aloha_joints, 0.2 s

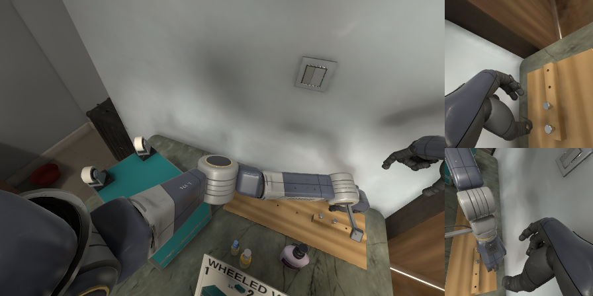R joints 61 75 -58 87 94 -90 -34, 499 -278 361, 0 0 -100, 55 84 0, 48, tips 15 4 124, 15 90 125, 6 44 74, -10 40 66, -21 39 59. L joints -21 64 -77 46 44 -44 4, 524 -238 119, 24 11 -96, -41 91 0, 45, tips 15 -17 124, 24 -77 125, 6 -77 125, -10 -40 66, -22 -39 60. Torso joints 629. Base. Camera 108 26 740, 63 25 -74, 36 -93 0
[-0.368, 1.114, -1.344, 0.807, 0.769, -0.771, 0.075, 0.47, 0.015, -0.017, 0.124, 0.024, -0.077, 0.125, 0.006, -0.077, 0.125, -0.010, -0.040, 0.066, -0.022, -0.039, 0.060, 1.066, 1.317, -1.008, 1.515, 1.641, -1.568, -0.595, 0.50, 0.015, 0.004, 0.124, 0.015, 0.090, 0.125, 0.006, 0.044, 0.074, -0.010, 0.040, 0.066, -0.021, 0.039, 0.059, 0.629, 0.000, 0.000, 0.000]

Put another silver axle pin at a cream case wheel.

[-0.390, 1.088, -1.346, 0.779, 0.744, -0.741, 0.091, 0.36, 0.015, -0.023, 0.124, 0.024, -0.073, 0.125, 0.006, -0.072, 0.125, -0.010, -0.040, 0.066, -0.021, -0.039, 0.060, 1.066, 1.317, -1.008, 1.515, 1.641, -1.568, -0.596, 0.50, 0.015, 0.004, 0.124, 0.015, 0.090, 0.125, 0.006, 0.044, 0.074, -0.010, 0.040, 0.067, -0.021, 0.039, 0.059, 0.629, 0.000, 0.000, 0.000]
